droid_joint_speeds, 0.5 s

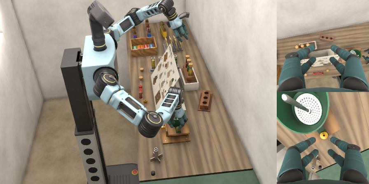R joints 59 45 -83 110 -116 83 -83, 412 -147 938, 1 1 -100, 84 -54 1, 35, tips 18 -25 131, 19 26 131, -19 21 129, -19 -20 129. L joints 92 55 -62 108 -100 100 -52, 518 235 1277, 44 -3 -90, -18 -98 -6, 39, tips 19 27 131, 19 -28 131, -19 -27 131, -19 27 131. Torso joints 820. Base. Camera 212 -1458 2175, 1 80 -60, 99 -7 -8

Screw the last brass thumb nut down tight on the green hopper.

[-0.11, 0.52, 0.15, 0.56, -0.06, -0.27, 0.39, 0.68, 0.000, -0.002, 0.000, 0.000, -0.004, 0.000, 0.000, 0.000, 0.000, 0.000, -0.002, 0.000, -0.41, 0.48, -0.08, 0.55, 0.05, -0.33, -0.44, 0.65, 0.000, 0.000, 0.000, 0.000, 0.000, 0.000, 0.000, 0.000, 0.000, 0.000, 0.000, 0.000, 0.000, 0.000, 0.000, 0.000]
